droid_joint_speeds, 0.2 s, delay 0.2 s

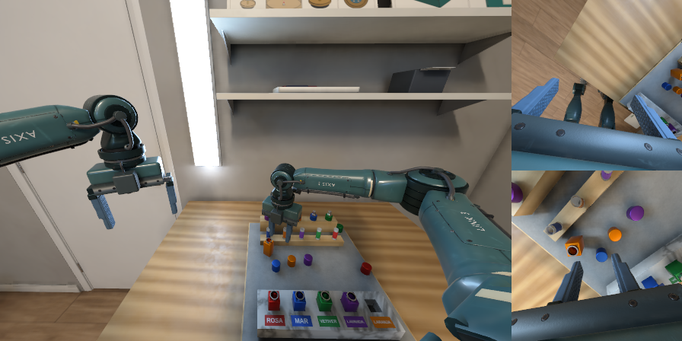R joints 94 56 -98 100 -89 85 -82, 468 -283 130, 0 -1 -100, -81 -58 1, 44. L joints 111 19 -91 78 -72 99 -119, 492 62 305, 0 0 -100, 0 -100 0, 110. Torso joints 428. Base. Camera 114 -38 542, 84 -37 -40, -41 -91 0

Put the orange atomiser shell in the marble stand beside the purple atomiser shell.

[-0.16, -0.16, -0.02, -0.25, -0.04, -0.11, 0.11, 0.60, 0.00, 0.00, 0.00, 0.00, 0.00, 0.00, 0.00, 0.00, -0.001, 0.000, 0.000, 0.00]
